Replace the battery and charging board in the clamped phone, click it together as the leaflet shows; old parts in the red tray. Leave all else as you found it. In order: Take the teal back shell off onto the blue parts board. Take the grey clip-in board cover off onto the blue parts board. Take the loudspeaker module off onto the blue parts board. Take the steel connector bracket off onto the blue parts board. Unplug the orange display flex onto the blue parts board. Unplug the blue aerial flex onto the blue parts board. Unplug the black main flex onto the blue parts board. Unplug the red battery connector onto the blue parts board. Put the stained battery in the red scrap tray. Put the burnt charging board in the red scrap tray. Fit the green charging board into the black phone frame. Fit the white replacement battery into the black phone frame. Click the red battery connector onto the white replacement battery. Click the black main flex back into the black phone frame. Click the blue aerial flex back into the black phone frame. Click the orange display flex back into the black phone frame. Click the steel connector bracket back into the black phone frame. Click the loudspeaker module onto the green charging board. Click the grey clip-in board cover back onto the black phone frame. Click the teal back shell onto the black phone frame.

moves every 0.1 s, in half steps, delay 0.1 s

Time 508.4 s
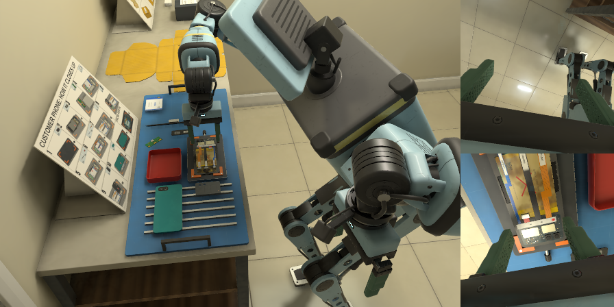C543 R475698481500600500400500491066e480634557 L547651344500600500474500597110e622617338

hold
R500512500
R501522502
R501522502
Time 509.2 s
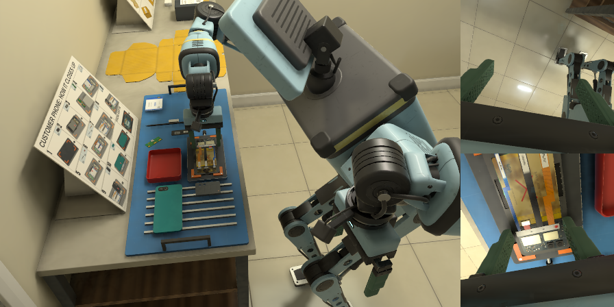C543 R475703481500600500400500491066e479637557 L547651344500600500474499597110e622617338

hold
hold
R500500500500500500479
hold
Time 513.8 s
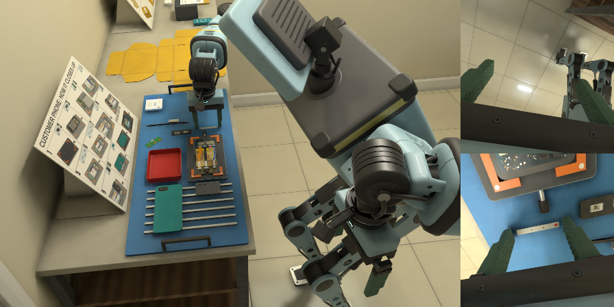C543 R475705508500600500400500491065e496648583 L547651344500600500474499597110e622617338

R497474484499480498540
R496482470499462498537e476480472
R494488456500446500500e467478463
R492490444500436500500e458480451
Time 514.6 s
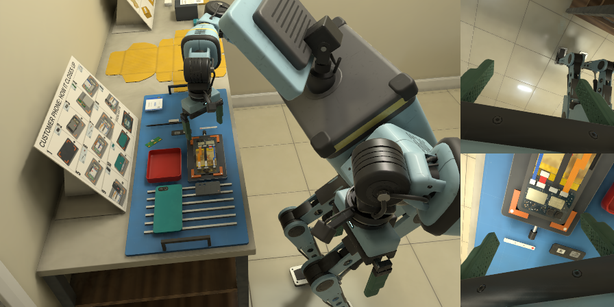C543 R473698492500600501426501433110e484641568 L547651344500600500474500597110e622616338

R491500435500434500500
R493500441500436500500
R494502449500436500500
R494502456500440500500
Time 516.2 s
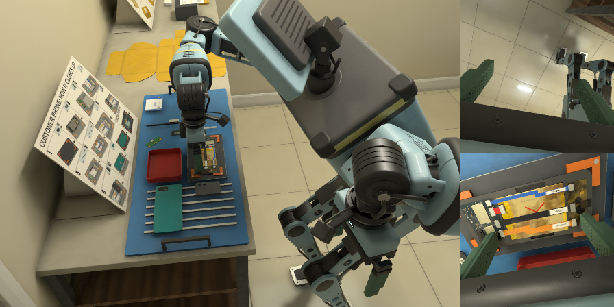C543 R470703468500600501509500400110e472643545 L547651344500600500474499597110e622617338

R500506500
R500506500500500500481
hold
hold
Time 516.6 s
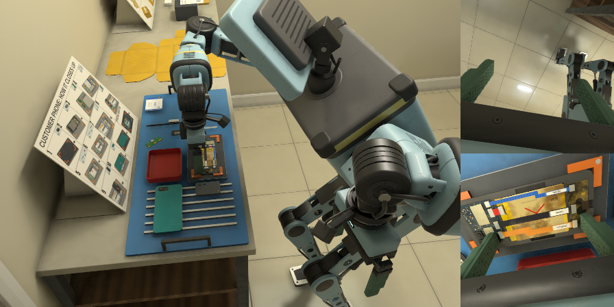C543 R470703468500600501509501400103e472643545 L548651344500600500474499597110e622617338

hold
hold
R500504500497500499500
R500502500496500499500
R499502498493500498500
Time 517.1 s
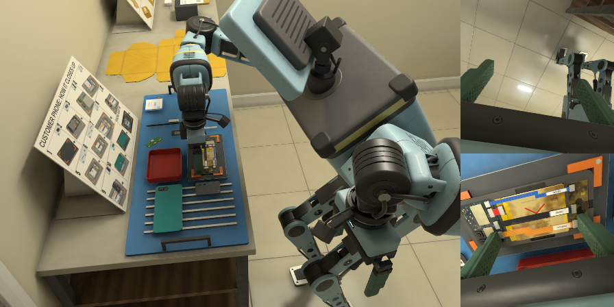C543 R470703468500600501509501400102e472643545 L548651344500600500474499597110e622617338

R499500498491500499500
R499500498489500499500
R500500500489500499506
hold
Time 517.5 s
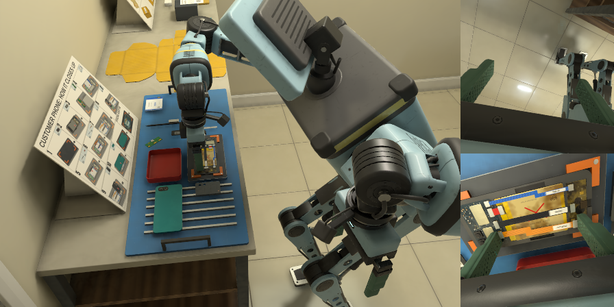C543 R470703468501600497510497401102e473644547 L548651344500600500474499597110e622617338

hold
R500500500500500500500
R500494500502500499500
R500488500504500501500
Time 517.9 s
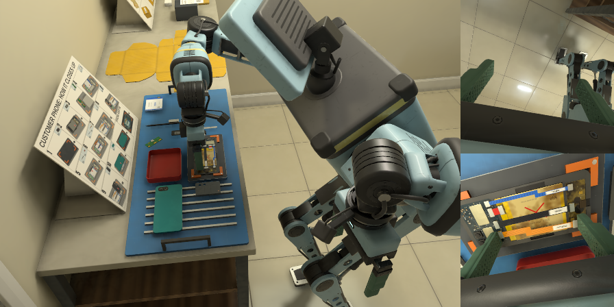C543 R470703468501600496510496401102e473644548 L547651344500600500474499597110e622617338

R500484500506500500500
R500482500506500500500
R500484500504500501500
R500490500
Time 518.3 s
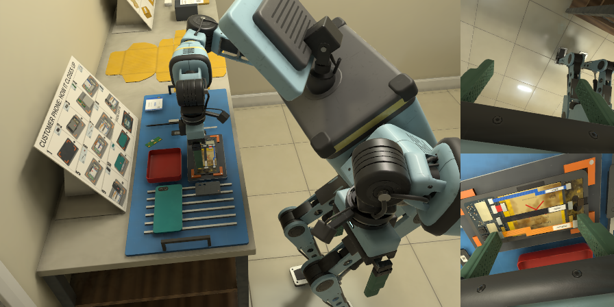C543 R470700468501600499510499400102e473642546 L547651344500600500474499597110e622617338

hold
hold
hold
R499498515
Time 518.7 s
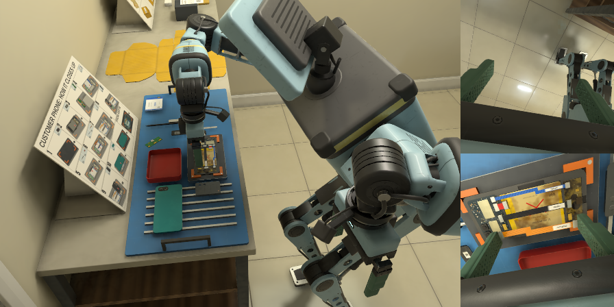C543 R470698468500600500510500400102e473641545 L547651344500600500474499597110e622617338

R498496532e512496530
R496496558e523498556
R495498580e533504573
R493498593
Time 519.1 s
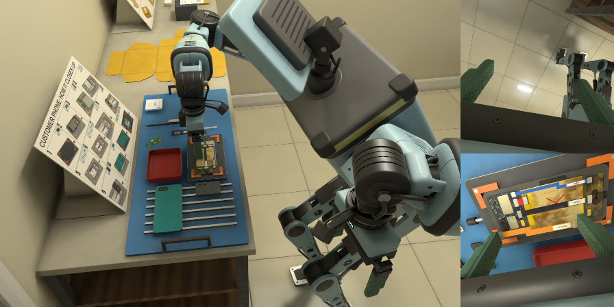C543 R469698477500600500510500400102e475641552 L547651344500600501474499597110e622617338

R493498599502500499500
R491500602
R491502602
R492504604
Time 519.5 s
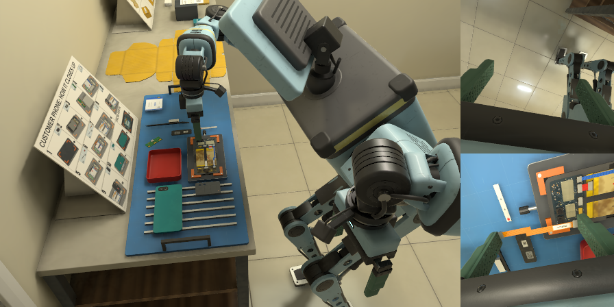C543 R467697499500600500510500400102e486645571 L547651344500600501474499597110e622617338

R493506601e569522570
R495508592502502499500e566518558
R493510580
R495514561
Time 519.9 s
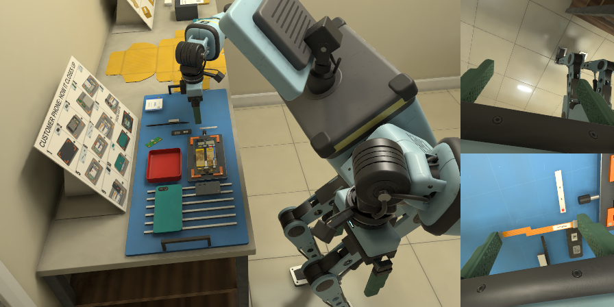C543 R466699520501600501509500400102e500650587 L548651344500600501474499597110e622617338

R497518541
R499524521
R498530507
R500528500
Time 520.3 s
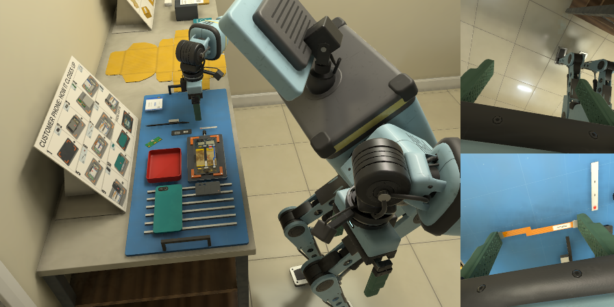C543 R465703528501600501509501400102e507654592 L547651344500600500474499597110e622617338

R500522500
R502514499
R499510498
hold
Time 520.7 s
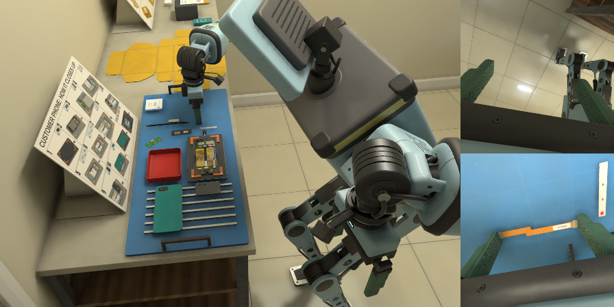C543 R465708528501600501509501400102e507655592 L547651344500600500474499597110e622617338

R500504500
R500504500501500502500
hold
hold
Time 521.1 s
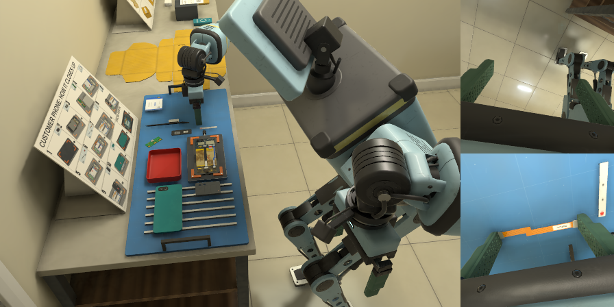C543 R465708528500600500509500400102e508655592 L548651344500600500474499597110e622617338

R500500500500500500500
hold
hold
hold
R500500500500500500510
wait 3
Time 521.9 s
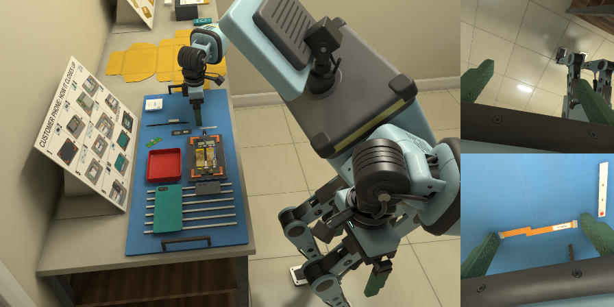C543 R465708528500600500509500400110e508656592 L547651344500600500474499597110e622617338

hold
R500494500
R500484500502500499500
R498474501
R499466498500502500460
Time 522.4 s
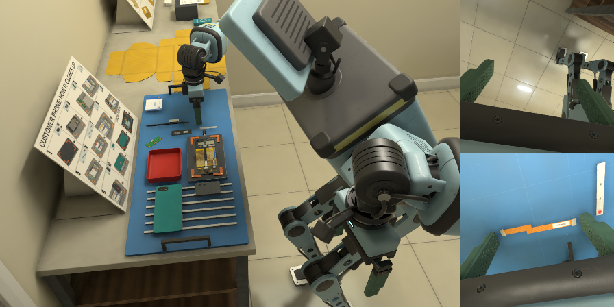C543 R465705528500600501509501400110e508655592 L547651344500600500474499597110e622617338

R504468480500512500460
R509474457500526500460
R515482432500542500460
R519488412500556500460e440472452
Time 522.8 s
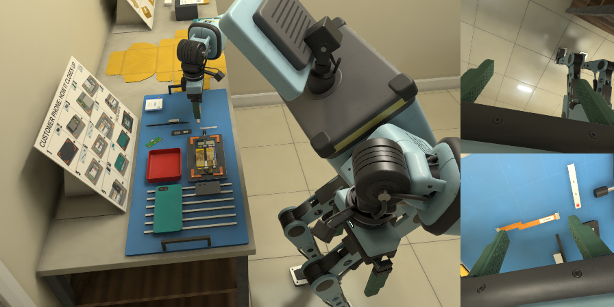C543 R467699522500600501495501400073e504653590 L547651344500600500474500597110e622617338

R522494400500564500460e431468438
R523496398501566502461e433464431
R525498397501566502500
R523496398499568503500
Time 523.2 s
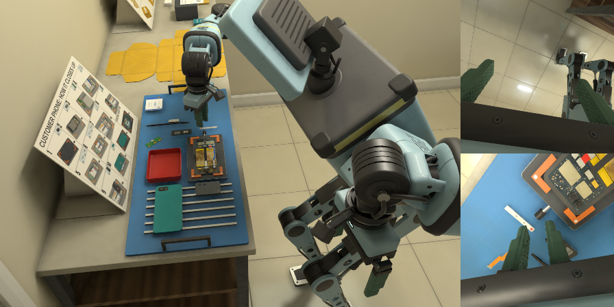C543 R472698500499600502450501413016e490646577 L547651344500600500474500597110e622617338

R523496398498568501500
R523500398500566500500e449470403
R523502398501566502500e458466398
R522502400501566502500
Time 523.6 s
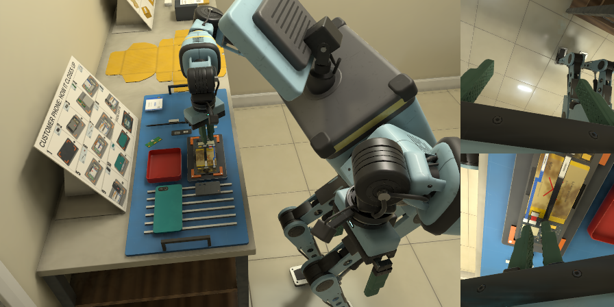C543 R477697477500600502415501448013e477640556 L547650344500600500474500597110e622617338

R519502412498556501500
R515500425498544501500
R512502448500530500500
R509504463500520500500
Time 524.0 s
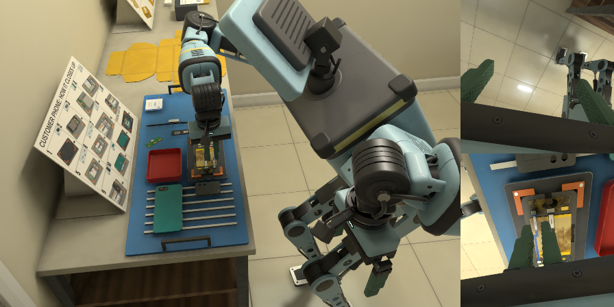C543 R481698459500600503401501484013e472635536 L547651344500600500474500597110e622617338

R504504482498510501500
hold
R500500500
hold
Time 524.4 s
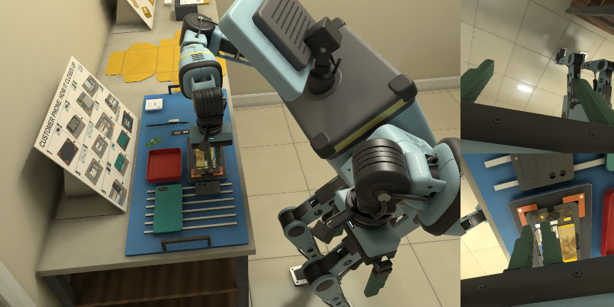C543 R482698456500600502400500490013e471635531 L547651344500600500474500597110e622617338

hold
R501510502
R499522504e500500500
R499524503500502500500e499504496
R500518500
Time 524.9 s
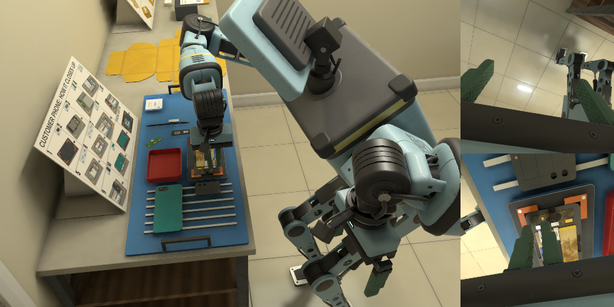C543 R482701456500600502400501490013e471635531 L547651344500600500474499597110e622617338

R500514500
R500508500
R500504500
hold
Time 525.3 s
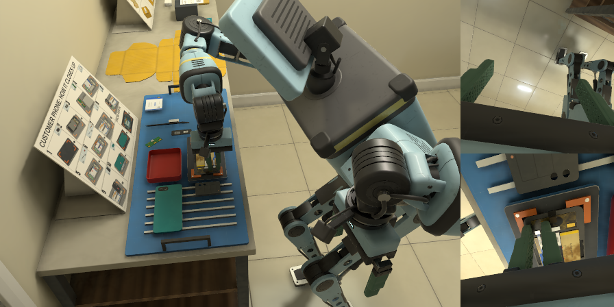C543 R482704456500600502400500491013e470637531 L547651344500600500474499597110e622617338

R500502500502500499488
hold
hold
hold
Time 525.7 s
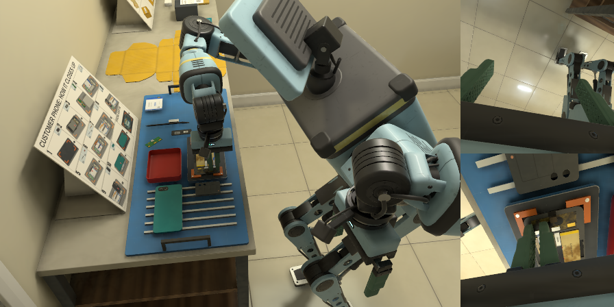C543 R482704456500600503400500491008e470637530 L547651344500600500474499597110e622617338

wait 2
R500500500
R500498500
R500496500
hold
R500494500
R500492500
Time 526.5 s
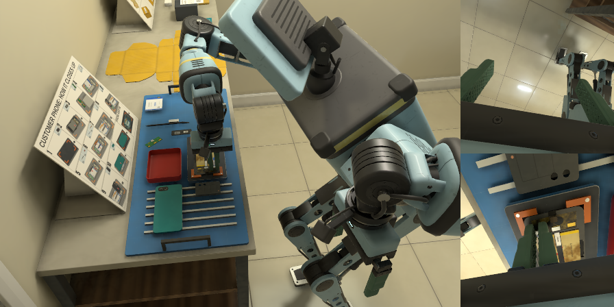C543 R482703456500600503400501491006e470637530 L547651344500600500474499597110e622617338

R500492500
R500494500
R500490500
R500484500
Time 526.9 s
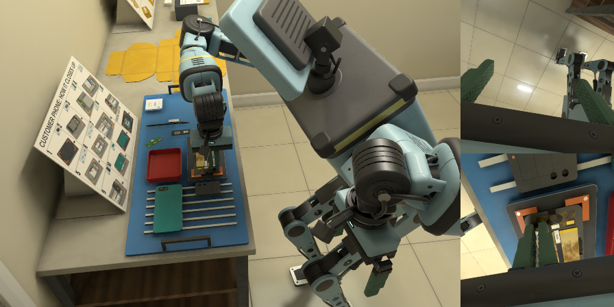C543 R482702456500600503400501491006e471636530 L547651344500600500474499597110e622617338

R500482500
R500488500
hold
R500498500
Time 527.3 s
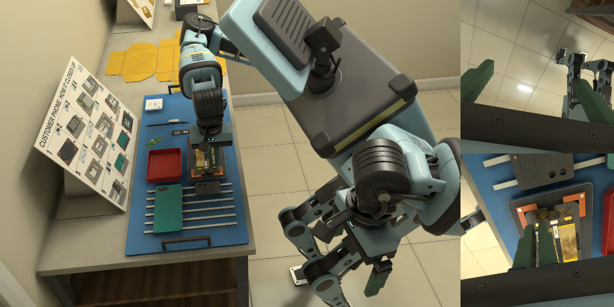C543 R482699456500600503400501491006e471634531 L547651344500600500474499597110e622617338

hold
R501500502
R502500512
R502496527
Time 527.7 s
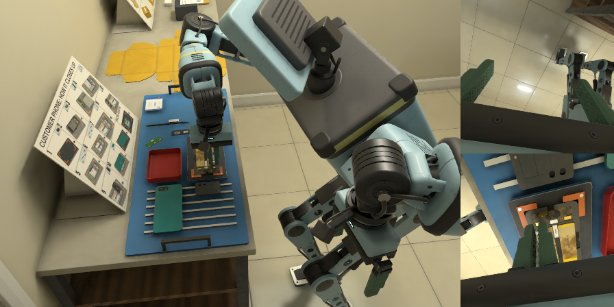C543 R482698456500600503400501491006e471634531 L547651344500600500474499597110e622617338

R504494549
R506496570
R507498586e524504593
R507500597e535504600
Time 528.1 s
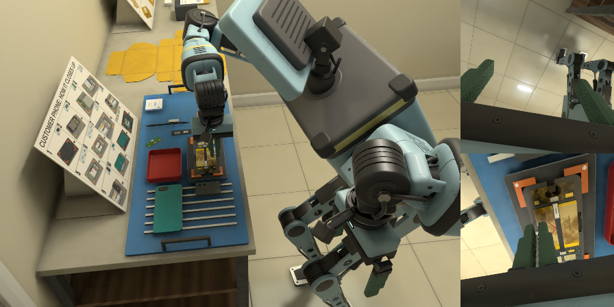C543 R483698466500600503400500491006e473635541 L547651344500600501474499597110e622617338

R508502601
R509504598
R509506590
R507510580500500500500
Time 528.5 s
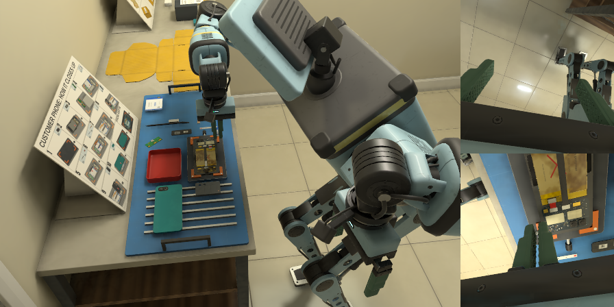C543 R484698488500600502400500491006e482638564 L547651344500600501474499597110e622617338

R505514561
R504518543
R501524523
R500530506e502510506
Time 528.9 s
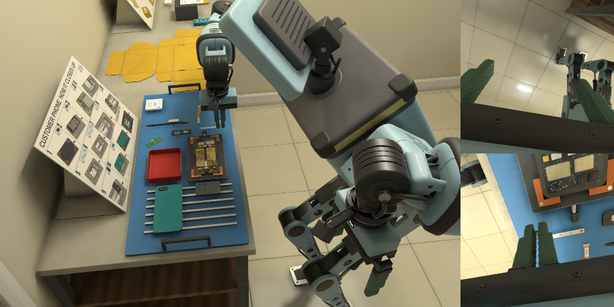C543 R485701502500600502400500491006e491644578 L548651345500600501474499597110e622617338

R500528500e497506497
R500524500e498506501
R500518500e500502500
R500510500e499500498
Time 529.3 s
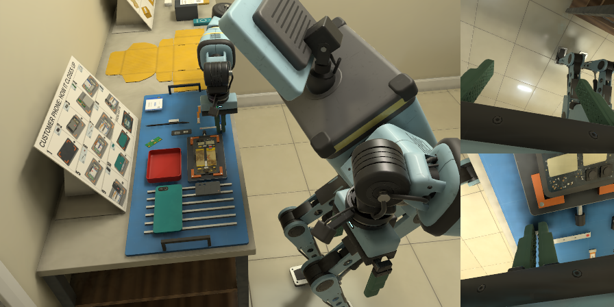C543 R486707503500600503400500491006e491647578 L547651344500600501474499597110e622617338

R500504500e500502500
Re499502498
hold
hold
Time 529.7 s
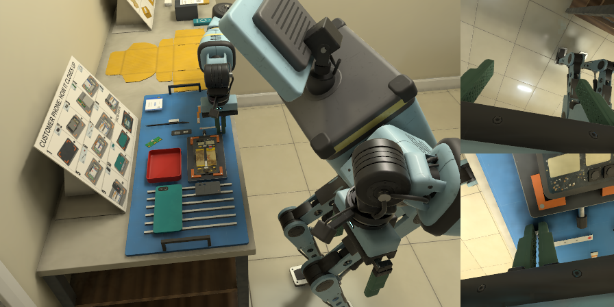C543 R485708503500600502400500491006e492647578 L548651344500600501474499597110e622617339

R500500500
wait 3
R500500500500500500510
R500500500500500500507
hold
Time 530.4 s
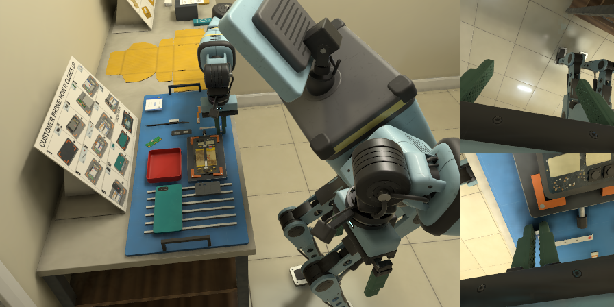C543 R486708503500600502400500491014e491647578 L547651344500600500474499597110e622617339

hold
hold
R498496501
R500488500
R500476500
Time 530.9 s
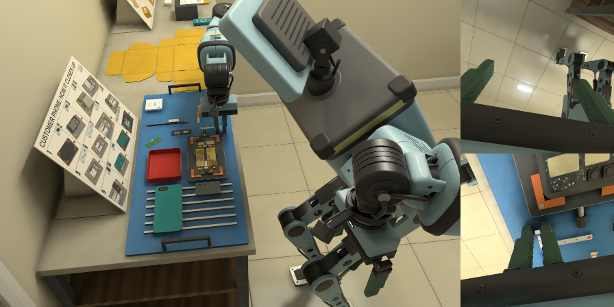C543 R485707503500600502400500491013e492646578 L547651344500600500474499597110e622617339

R500466500500500500503
R498464486
R493472466502500499500
R488480443
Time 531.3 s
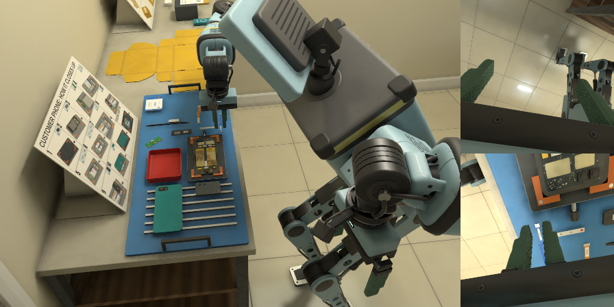C543 R485700501500600502400500491016e491644577 L548651345500600500474500597110e622617339

R483488422503498501500e447464416
R478492408504500501500e443464399
R479494404e449474397
R479498404503500501500e457482396
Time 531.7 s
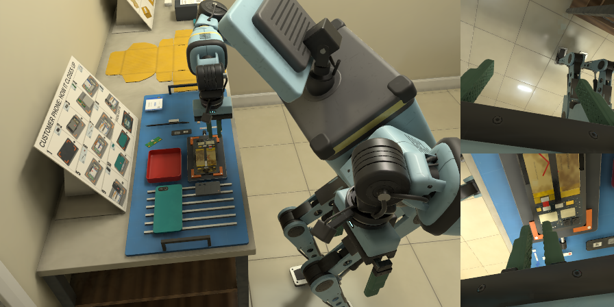C543 R481698483500600505400500491016e481637560 L547651344500600500474500597110e622617339

R479500406e467486399
R483502415503500501500e476490407
R485504429
R487504447502500499500
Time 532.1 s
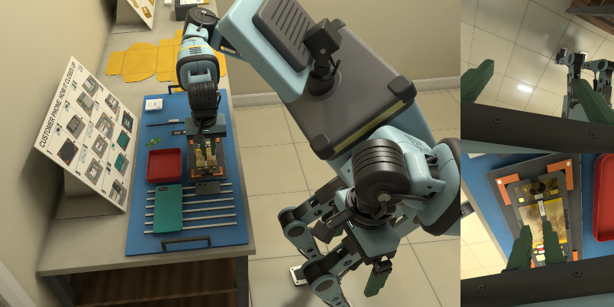C543 R477698464500600508400500491016e473634538 L547651344500600500474500597110e622617339

R491502465
R496502482
R500502494
hold
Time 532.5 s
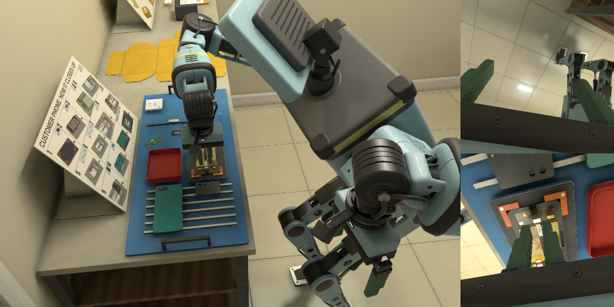C543 R476698457500600509400501491016e471634529 L547651344500600500474500597110e622617339

R500500500501500502500
hold
hold
R498508501
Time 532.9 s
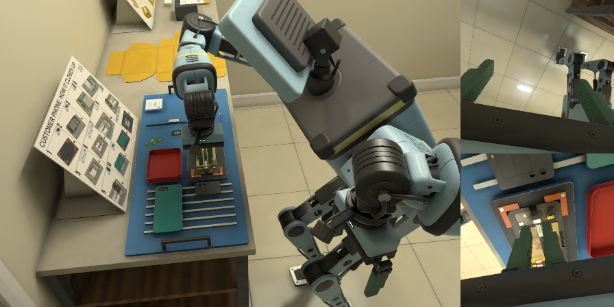C543 R476698457499600509400500491016e471634529 L547651344500600500474499597110e622617339

R498518501
R500522500
R500520500
R500516500
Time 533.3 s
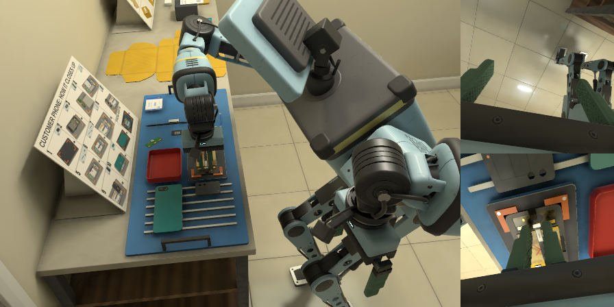C543 R476702457499600509400500491016e471635529 L547651344500600500474499597110e622617339

R500510500
R500506500
R500504500500498500484
hold
